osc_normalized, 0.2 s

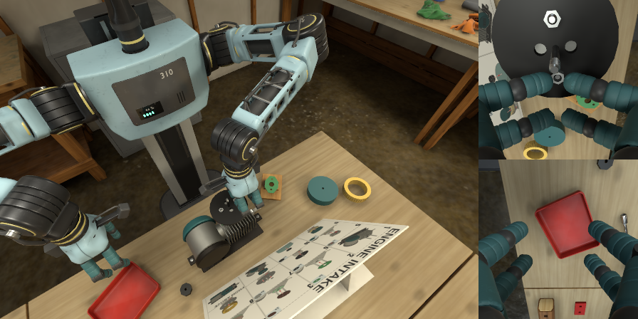R 411 -264 216, 0 0 -100, 100 0 0, 54, tips 18 -35 131, 19 35 131, -19 34 131, -19 -35 131. L 447 45 182, 0 0 -100, -100 9 1, 7, tips 19 12 109, 19 -12 109, -19 -11 109, -19 11 109. Base. Camera 706 -87 723, -54 28 -79, 54 84 -7

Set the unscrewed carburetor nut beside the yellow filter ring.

[0.000, 0.000, 0.000, 0.000, 0.000, 0.000, 0.04, 0.000, 0.000, 0.000, 0.000, 0.000, 0.000, 0.000, 0.000, 0.000, 0.000, 0.000, 0.000, 0.042, -0.023, 0.005, -0.001, 0.002, -0.685, 0.87, 0.000, 0.000, 0.000, 0.000, 0.000, 0.000, 0.000, 0.000, 0.000, 0.000, 0.000, 0.000, 0.000, 0.000, 0.000]
